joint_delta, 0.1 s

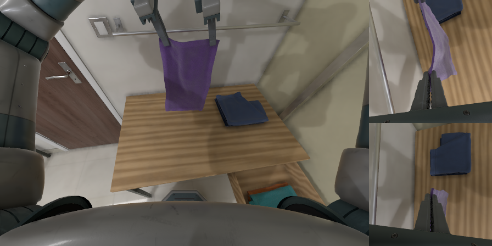R joints 122 18 -104 87 96 -94 -23, 686 -112 1268, 33 -26 -91, -94 0 -34, 3. L joints 100 28 -69 93 88 -93 -27, 686 75 1267, 32 -26 -91, -94 0 -33, 4. Torso joints 767. Base. Head 0 54. Camera 130 0 1481, 58 0 -82, 0 -100 0

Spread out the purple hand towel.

R480482489443473521467498 L491485491445473523453496 B500500500 E500500
